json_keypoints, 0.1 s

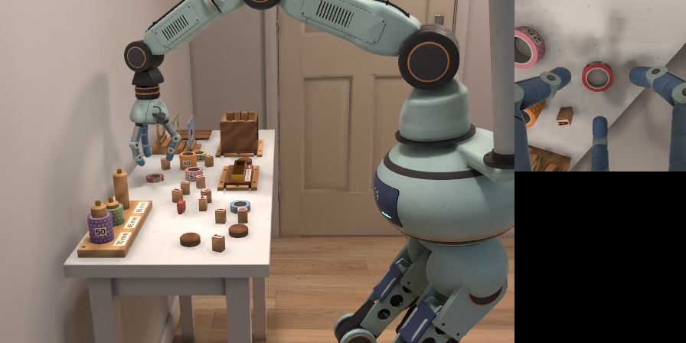R 563 -280 68, 0 0 -100, 99 -17 0, 67, tips 0 -41 146, 36 20 147, -36 20 147. Camera 489 1165 501, -12 -94 -32, -99 14 -2
{"arm": {"points": [562.5, -280.7, 187.8, 519.9, -272.8, 67.8, 605.2, -287.8, 67.8], "thumb": [0.0, -41.2, 146.3], "index": [35.9, 20.4, 146.8], "middle": [-36.0, 20.5, 146.7]}}

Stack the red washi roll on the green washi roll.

{"arm": {"points": [559.6, -289.7, 162.8, 517.1, -282.5, 42.7, 602.7, -297.4, 42.9], "thumb": [0.0, -41.9, 146.2], "index": [35.9, 20.3, 146.9], "middle": [-36.1, 20.5, 146.6]}}
